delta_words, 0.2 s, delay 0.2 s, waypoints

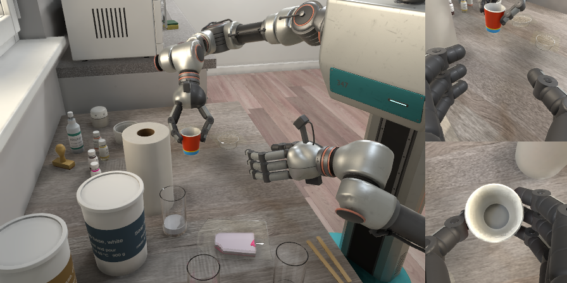R -61 471 871, 3 78 -63, -100 -1 -6, 45, tips 0 -33 145, 23 27 146, 0 30 146, -23 22 147. L 119 426 699, -67 32 67, 70 -1 71, 69, tips 0 46 145, 23 -41 147, 0 -41 147, -23 -41 147. Base. Camera 583, 0 49 87, 100 0 0

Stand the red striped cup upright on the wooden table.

R right 90 down 20 near 10 ccw 6 close 14t500509498i500496499m500495499r500495499 L down 40 away 60 tipnear 2 ccw 1 tipright 1 open 2t500500499i500498500m500498500r500498500 B500500500
